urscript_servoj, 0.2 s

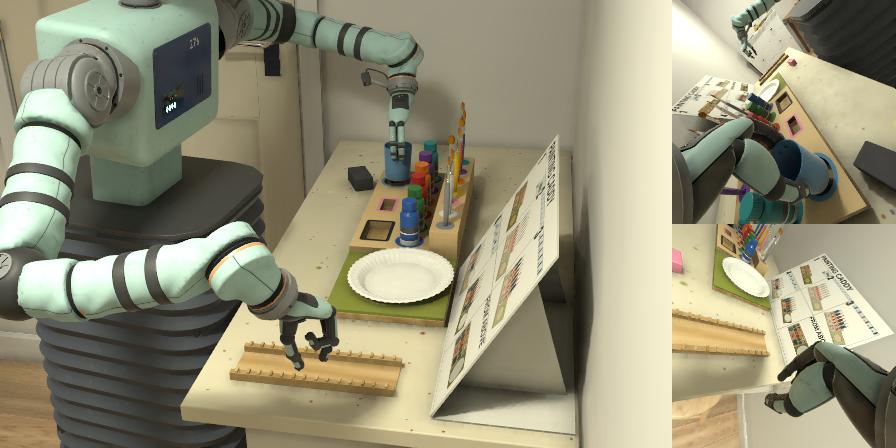R joints 16 56 -1 100 106 -88 -12, 453 -359 122, 0 0 -100, 63 77 0, 12, tips 13 22 104, 13 57 106, 5 36 62. L joints -11 74 5 104 132 -80 -50, 326 420 100, 0 0 -100, -30 95 0, 50, tips 13 -7 104, 18 -69 105, 3 -70 105. Torso joints 268. Base. Camera 843 -1239 780, -33 84 -44, 94 35 -3
servoj([0.2725, 0.9861, -0.0184, 1.7474, 1.8499, -1.5298, -0.2045]) # right
rq_move(218) # right
set_thumb([0.013, 0.022, 0.104]) # right
set_index([0.013, 0.057, 0.106]) # right
set_middle([0.005, 0.036, 0.062]) # right
servoj([-0.1992, 1.2980, 0.0877, 1.8124, 2.2973, -1.4000, -0.8794]) # left
rq_move(97) # left
set_thumb([0.013, -0.007, 0.104]) # left
set_index([0.018, -0.069, 0.105]) # left
set_middle([0.003, -0.070, 0.105]) # left
set_torso([0.268])
set_base([0.000, 0.000, 0.0000])

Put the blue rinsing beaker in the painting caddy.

rq_move(219) # right
set_thumb([0.013, 0.022, 0.105]) # right
set_index([0.012, 0.056, 0.106]) # right
set_middle([0.005, 0.037, 0.063]) # right
servoj([-0.1998, 1.2994, 0.0882, 1.8166, 2.2961, -1.3981, -0.8759]) # left
rq_move(143) # left
set_thumb([0.013, -0.018, 0.104]) # left
set_index([0.018, -0.062, 0.104]) # left
set_middle([0.003, -0.064, 0.104]) # left
set_base([0.000, 0.000, -0.0001])
